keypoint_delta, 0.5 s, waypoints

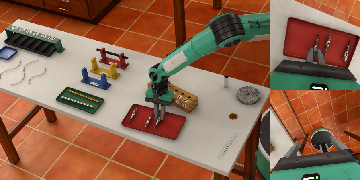R 294 1131 1857, 0 100 0, 65 0 76, 110. L -56 1379 1319, -9 97 -22, -93 0 37, 12. Camera 1398, -8 68 73, 99 12 0

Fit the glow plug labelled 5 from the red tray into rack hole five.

R500500500 L516363443495491609475498630
